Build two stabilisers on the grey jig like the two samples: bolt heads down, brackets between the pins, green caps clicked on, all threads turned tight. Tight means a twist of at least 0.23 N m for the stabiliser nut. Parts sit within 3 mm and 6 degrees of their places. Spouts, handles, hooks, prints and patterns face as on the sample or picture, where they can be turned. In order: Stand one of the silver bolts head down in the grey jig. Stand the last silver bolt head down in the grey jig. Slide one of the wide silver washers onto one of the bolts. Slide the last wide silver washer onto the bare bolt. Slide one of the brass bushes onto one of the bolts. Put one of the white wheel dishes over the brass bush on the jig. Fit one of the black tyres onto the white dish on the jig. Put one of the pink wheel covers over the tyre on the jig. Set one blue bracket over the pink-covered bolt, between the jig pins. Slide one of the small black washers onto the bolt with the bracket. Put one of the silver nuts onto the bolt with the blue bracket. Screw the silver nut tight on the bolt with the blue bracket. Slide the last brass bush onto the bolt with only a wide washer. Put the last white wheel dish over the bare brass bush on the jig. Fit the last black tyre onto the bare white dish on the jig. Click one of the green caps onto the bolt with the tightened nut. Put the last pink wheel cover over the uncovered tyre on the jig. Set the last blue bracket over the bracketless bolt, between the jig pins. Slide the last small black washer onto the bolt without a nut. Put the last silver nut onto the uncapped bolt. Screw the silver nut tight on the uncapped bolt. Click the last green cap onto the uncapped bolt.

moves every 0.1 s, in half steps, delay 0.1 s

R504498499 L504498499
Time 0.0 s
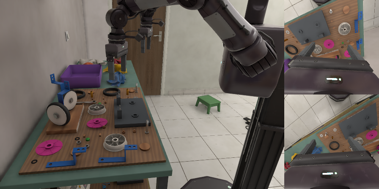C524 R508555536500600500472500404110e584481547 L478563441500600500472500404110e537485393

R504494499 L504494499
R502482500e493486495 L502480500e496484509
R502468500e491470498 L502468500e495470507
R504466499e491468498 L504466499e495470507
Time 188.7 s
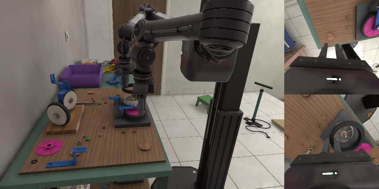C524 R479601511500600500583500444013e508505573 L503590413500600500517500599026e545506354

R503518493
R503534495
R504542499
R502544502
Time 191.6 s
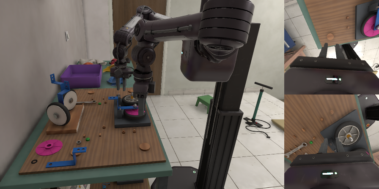C524 R470607509500600500599500484026e504505567 L503590413500600500517500599026e545506354

R443500499500416500500e486488460
R443506499500416500500e486490456
R445510498498414502500e482508461
R445512498498414502500e481520465
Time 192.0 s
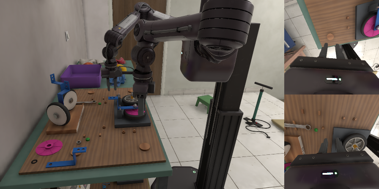C524 R457608508500600500589500546026e501504559 L503590413500600500517500599026e545506354

R445518498500416500500e479532463
R447524498500420502500e479538463
R455530498498430502500e481538465
R463532499500442500500e486536468
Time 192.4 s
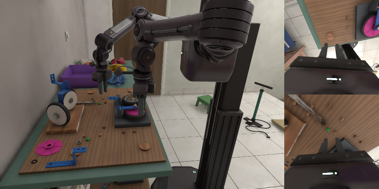C524 R445613508500600500547500588026e497511551 L503590413500600500517500599026e545506354

R478530500500460500500e489532476
R488528502500478502500
R496520503500490502500
R500510502
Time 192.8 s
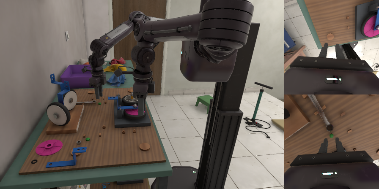C524 R441620507500600500528500596026e496516547 L503590413500600500517500599026e545506354

hold
hold
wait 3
R505498503
hold
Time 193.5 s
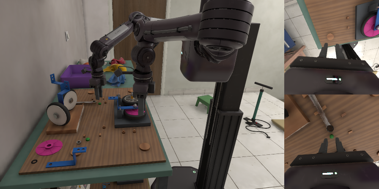C524 R441620507500600500528500596026e496516547 L503590413500600500517500599026e545506354

hold
hold
R502502502
R502508502e498516498
R502520502e496530499
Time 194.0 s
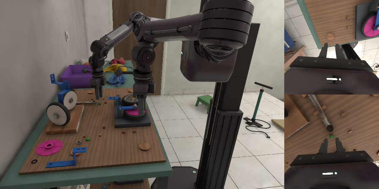C524 R441621507500600500528500596026e495517548 L503590413500600500517500599026e545506354

R502532502
R502536502
R502530502
R502518502
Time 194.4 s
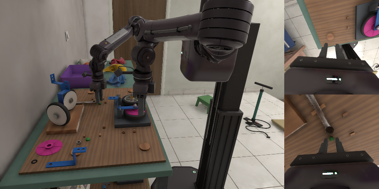C524 R441628507500600500528500596026e495523547 L503590413500600500517500599026e545506354

R504510501
hold
hold
R502498502498500500474
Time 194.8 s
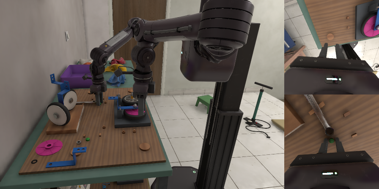C524 R441630507500600500528500596026e495524546 L503590413500600500517500599026e545506354

hold
hold
hold
hold
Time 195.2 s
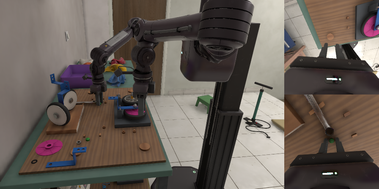C524 R441630507500600500528500596020e495524547 L503590413500600500517500599026e545506354

hold
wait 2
R503494504
R502488502
R502472502
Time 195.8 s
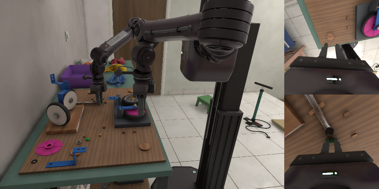C524 R441629507500600500528500596016e495523547 L503590413500600500517500599026e545506354

R508452499
R520434490
R535424479
R558430461
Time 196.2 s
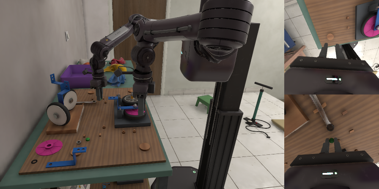C524 R444618505500600500528501596016e496515551 L503590413500600500517500599026e545506354

R577446447
R590464438
R594476435e501482486
R597484433e497490474
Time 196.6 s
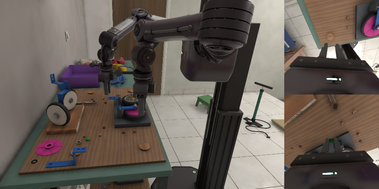C524 R461607493500600500528500596016e498509551 L503590413500600500517500599026e545506354

R597486431e494498469
R597486431e493502461
R594486435e495494454
R583488444e501478449
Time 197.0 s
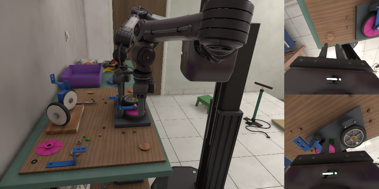C524 R482604477500600500528500596016e497508544 L503590413500600500517500599026e545506354

R572488452e503478451
R556492463
R538494476
R520496488
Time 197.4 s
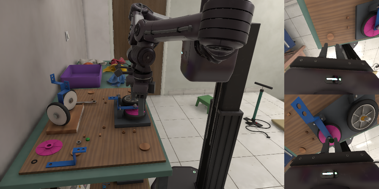C524 R496602467500600500528500596016e497505536 L504590412500600500517500599026e545506355

R509498496
hold
hold
R502498502
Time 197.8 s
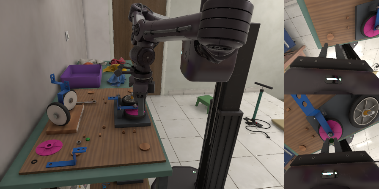C524 R498602466500600500528500596016e497505535 L503590413500600500517500599026e545506355

hold
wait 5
R500502502
R496506501
R492514500
